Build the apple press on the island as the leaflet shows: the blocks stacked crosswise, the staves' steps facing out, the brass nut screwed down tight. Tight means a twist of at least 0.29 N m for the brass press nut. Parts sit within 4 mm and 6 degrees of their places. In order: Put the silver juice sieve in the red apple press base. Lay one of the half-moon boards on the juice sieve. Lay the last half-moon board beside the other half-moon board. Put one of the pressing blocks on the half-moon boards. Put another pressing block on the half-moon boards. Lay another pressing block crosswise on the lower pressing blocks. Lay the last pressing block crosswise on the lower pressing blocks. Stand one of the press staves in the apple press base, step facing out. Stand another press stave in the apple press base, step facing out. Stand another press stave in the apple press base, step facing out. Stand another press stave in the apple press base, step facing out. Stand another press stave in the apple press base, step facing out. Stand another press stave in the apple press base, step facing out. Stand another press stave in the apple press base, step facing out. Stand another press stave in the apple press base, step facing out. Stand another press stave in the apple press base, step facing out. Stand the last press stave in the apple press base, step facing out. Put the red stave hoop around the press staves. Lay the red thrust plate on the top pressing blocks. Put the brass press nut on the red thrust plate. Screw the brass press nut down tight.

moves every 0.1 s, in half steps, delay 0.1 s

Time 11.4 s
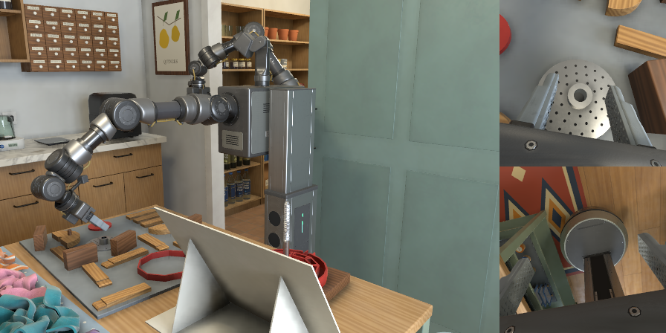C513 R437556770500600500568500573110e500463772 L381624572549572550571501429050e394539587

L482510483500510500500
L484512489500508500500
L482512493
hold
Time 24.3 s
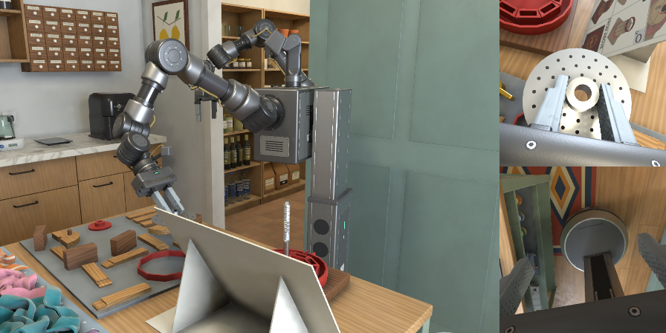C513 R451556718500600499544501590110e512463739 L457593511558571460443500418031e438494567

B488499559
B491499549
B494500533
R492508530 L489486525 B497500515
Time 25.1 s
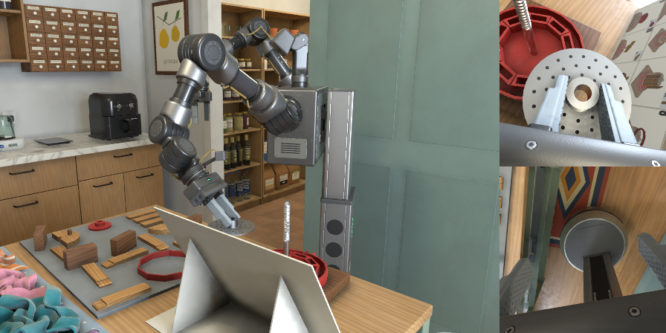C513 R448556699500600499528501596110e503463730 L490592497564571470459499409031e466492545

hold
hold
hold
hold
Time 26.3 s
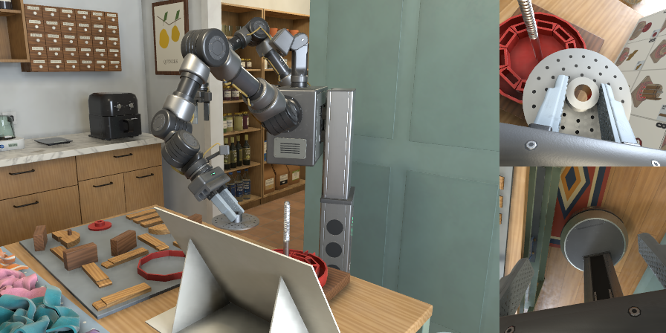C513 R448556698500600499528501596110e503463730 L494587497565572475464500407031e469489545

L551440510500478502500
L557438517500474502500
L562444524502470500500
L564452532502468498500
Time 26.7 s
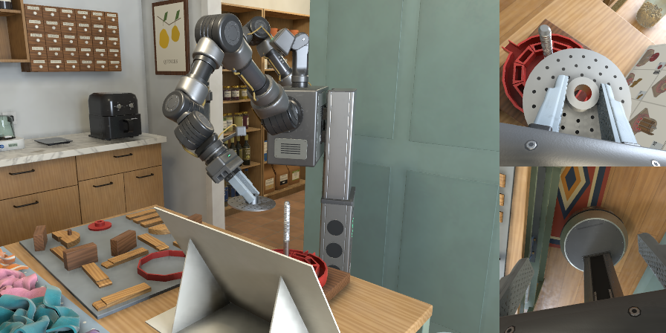C513 R449555695500600500528500596110e503463729 L505576499567573486479500402031e477479547

L564468536499468496500
L562484536499468496500
L558502527499472496500
L551514518501474496500
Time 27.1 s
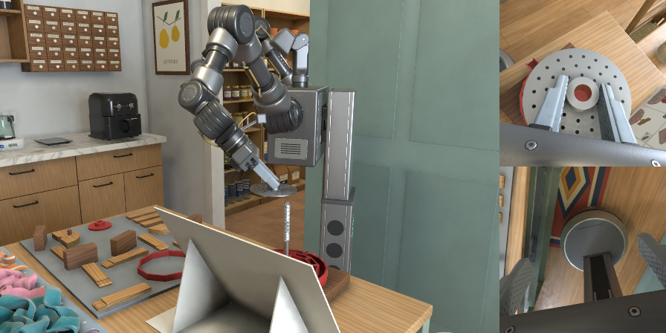C513 R448556697500600499528501596110e503463730 L518570506569572501501500400031e486474548

L538520509501482496500
L527522505502486498500
L515516503500492498500
L505512505
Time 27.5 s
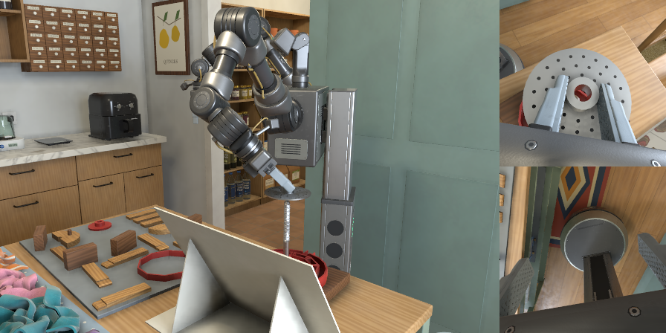C513 R449555696500600500528500596110e503463730 L526574507570571510513501401031e490476543

hold
hold
hold
hold
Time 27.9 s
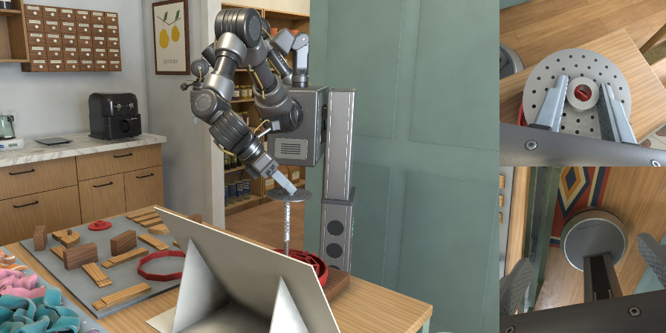C513 R448556697500600500528500596110e503463730 L526575509570571510514500401031e490476542

hold
L496502501
L495502503
L495506503
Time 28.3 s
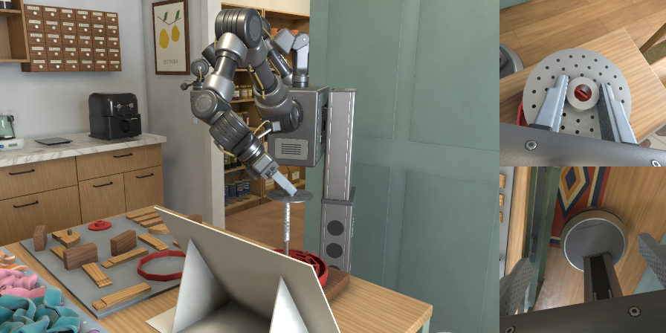C513 R449556696500600500528500596110e503463730 L527575508570571510514500401031e490476542

L494510501
L494514499
L492516500500500502500
L492520502
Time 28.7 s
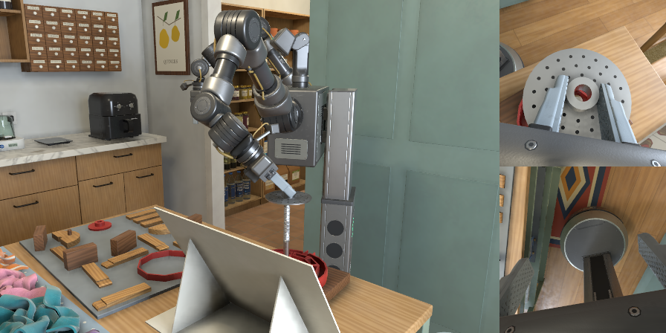C513 R449556696500600500528500596110e503463730 L526577508570571510514500401031e490477541

L492522502
L494528501
L496534499
L496546499
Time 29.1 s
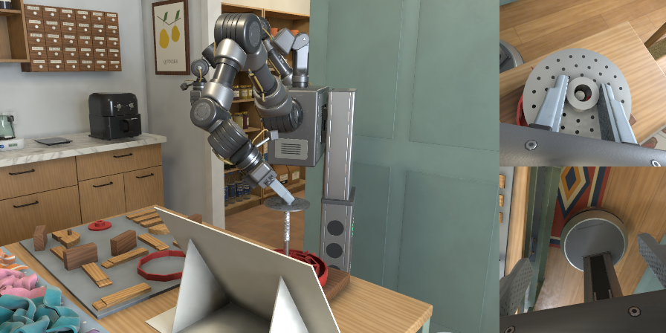C513 R449556696500600500528500596110e503463730 L525582508569571510514500401031e490480539

L498554498
L498564498
L496570499
L496578499
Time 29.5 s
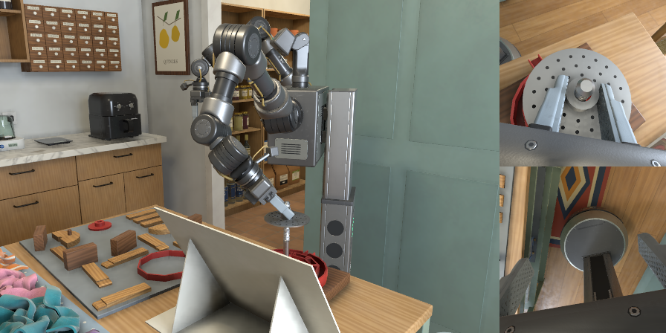C513 R449556696500600500528500596110e503463730 L525593508569571510514500401031e490487533

L496578499
L498578498
L498578498
L496578499
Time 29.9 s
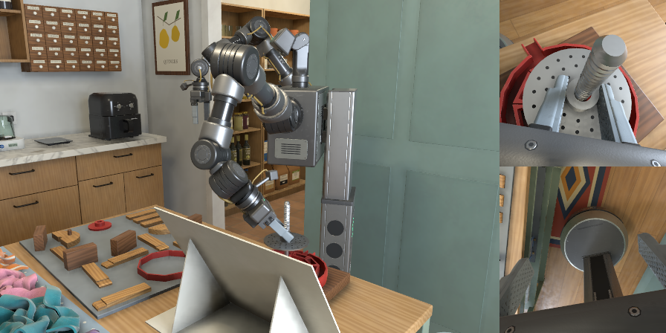C513 R449556696500600500528500596110e503463730 L525608508569571510514500401031e489499526

L496574499
L496566499
L496556499
L498544498
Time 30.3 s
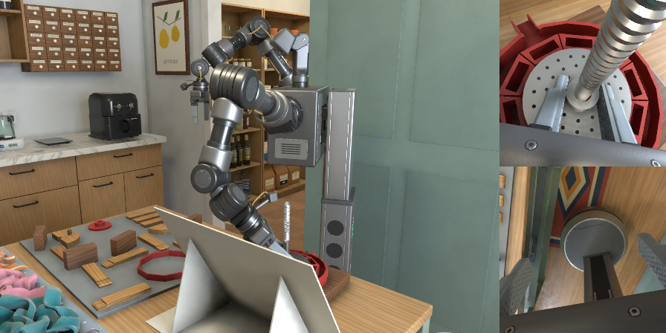C513 R449556696500600500528500596110e503463730 L525622508569571510514501401031e488512521

L498534500
L496524499
L496516499
hold
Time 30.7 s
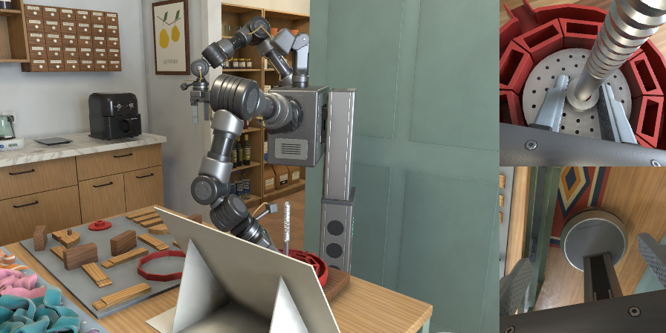C513 R449556696500600500528500596110e503463730 L525628508569571510514500401031e489519518

L496506499
hold
hold
L498502498500500500500
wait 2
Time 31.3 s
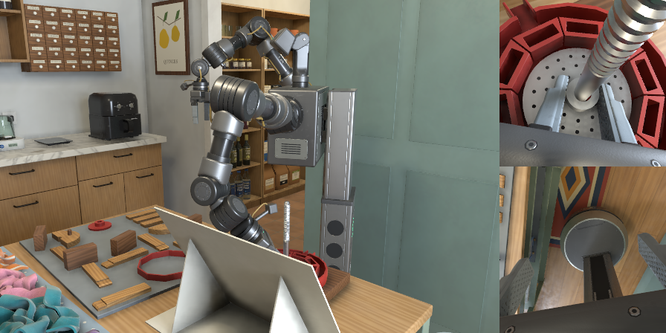C513 R449556696500600500528500596110e503463730 L525628508570571510514500401031e489519518

hold
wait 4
L498502500500500500512
hold
hold
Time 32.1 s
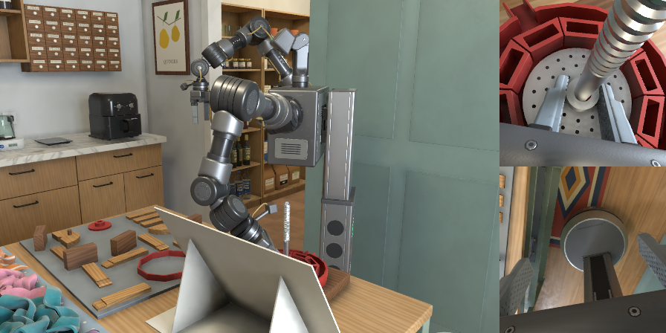C513 R449556696500600500528500596110e503463730 L525628508570571510514500401031e489519518

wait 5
L496502501
hold
hold
hold
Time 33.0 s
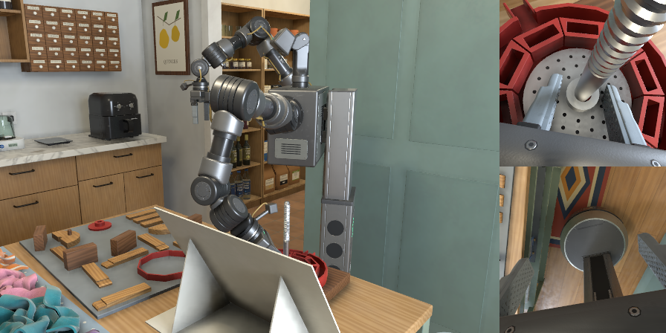C513 R449556696500600500528500596110e503463730 L525628509570571510514500401043e489519518

L496504501
L494502499
L490498500
L485490499
L481484498
L479478496
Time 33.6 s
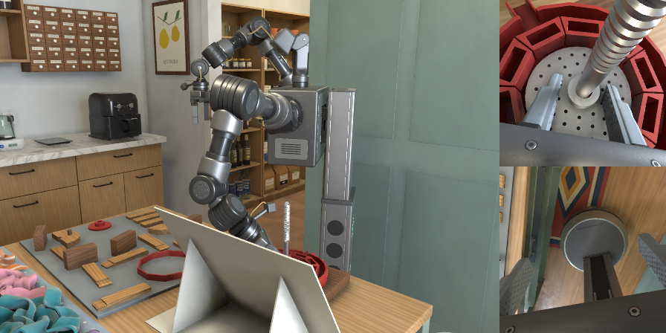C513 R449556696500600500528500596110e503463730 L524627509570571510514500401043e488518519

L475472497
L469468496
L458464496
L453462497500498500500
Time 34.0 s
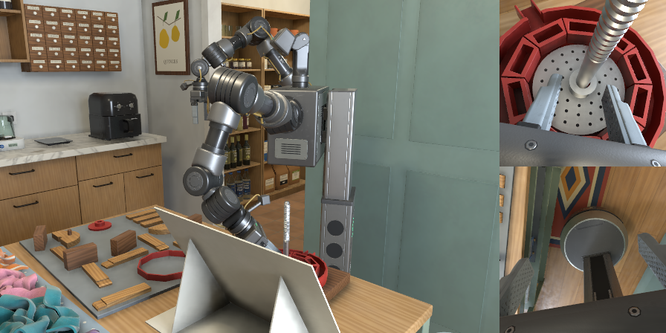C513 R449556696500600500528500596110e503463730 L520621508569571510514500401043e487514520

L444464505498496502500
L437468513497492505488
L432474526495486507500
L430482537495480507500
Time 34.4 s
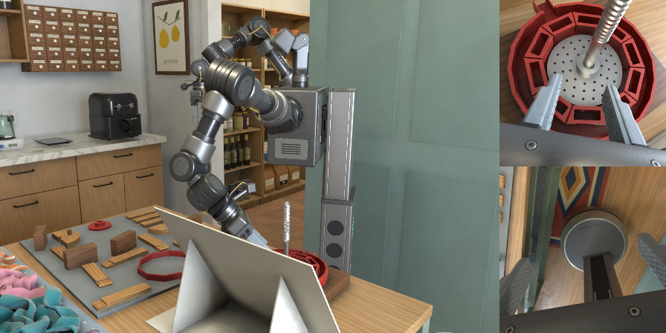C513 R449556696500600500528500596110e503463730 L509613509568573510516499401043e485509523

L429492551494474509500
L429502561492468512500
L433508571490466512500
L435512574492464512500
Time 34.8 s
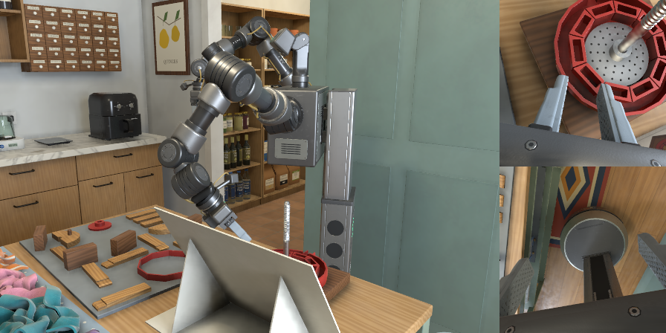C513 R449556696500600500528500596110e503463730 L496611518561578518533496406031e486506524

L434512579494462511500
L434512579494460511500
L432512577496460511500
L434514577498460511500
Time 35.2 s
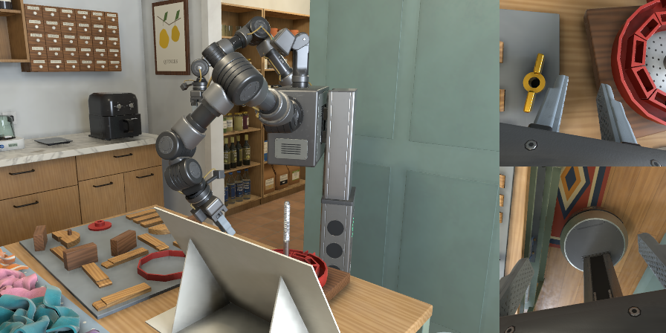C513 R449556696500600500528500596110e503463730 L482613535547584528558495419031e492509520

L434512577500460508500
L434512577499460506500
L432510577501460506500
L434510577503460505500
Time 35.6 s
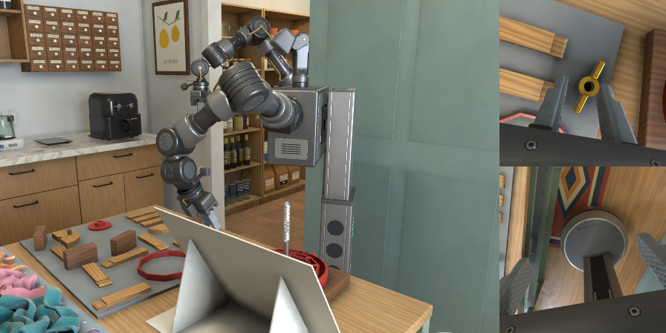C513 R449556696500600500528500596110e503463730 L471614548535586537576497435031e494514518

L432510579505460505500
L432510577505460503500
L432510577507460503500
L432510577508460500500
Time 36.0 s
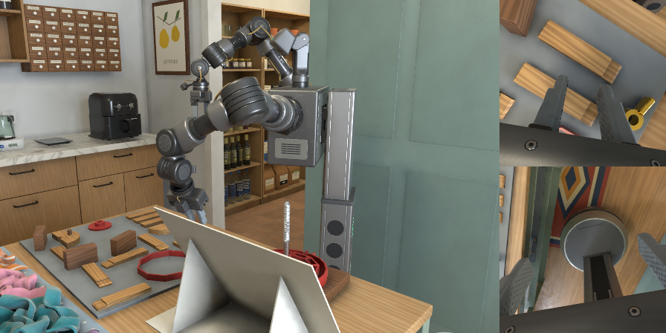C513 R449556696500600500528500596110e503463730 L459616563521586547591501458031e495523515

L434510577510460500500
L432510577512460500500
L433510575512462500500
L433510575514462499500
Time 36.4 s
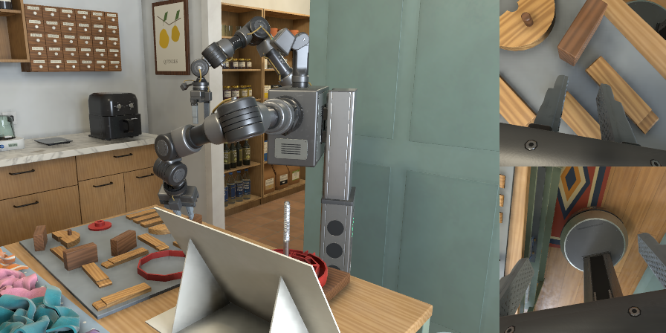C513 R449556696500600500528500596110e503463730 L447617578507583556599503484031e492534515

L439510569514466497500
L445510562512470498500
L455508550510476498500
L463508540508480498500
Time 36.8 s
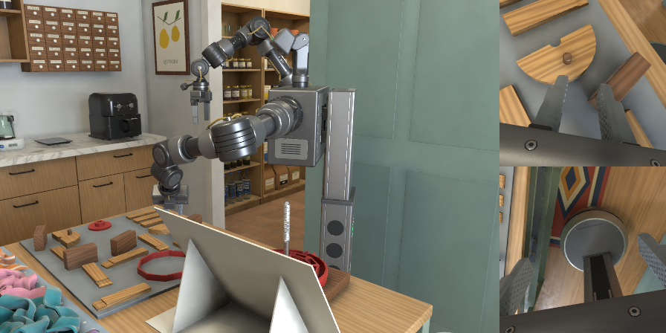C513 R449556696500600500528500596110e503463730 L435618592494578563600502508031e488546516

L475508526506486499500
L483508516504492499500
hold
L495504503
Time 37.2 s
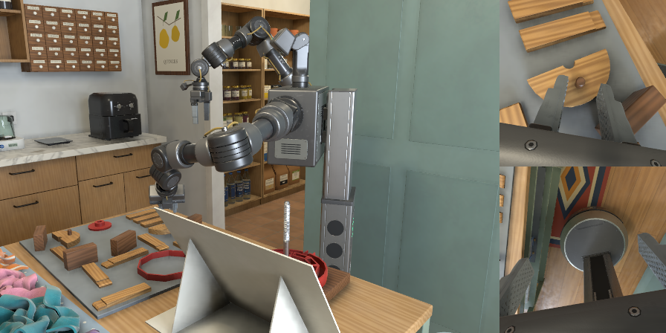C513 R449556696500600500528500596110e503463730 L430619598488575565598500518031e485552518

hold
hold
L496506503
L497512505
L496522509
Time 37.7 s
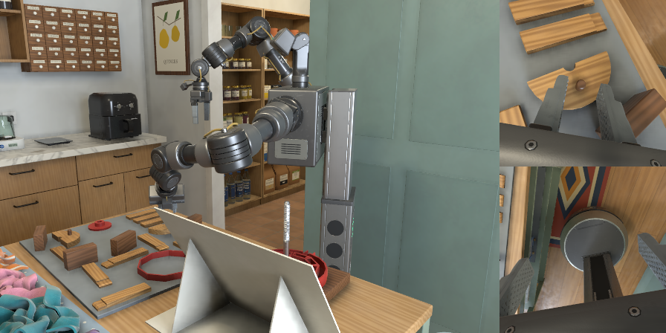C513 R449556696500600500528500596110e503463730 L430620598488575566598500518031e485552518

L496528511500498500500
L495534513
L495538515
L495538515
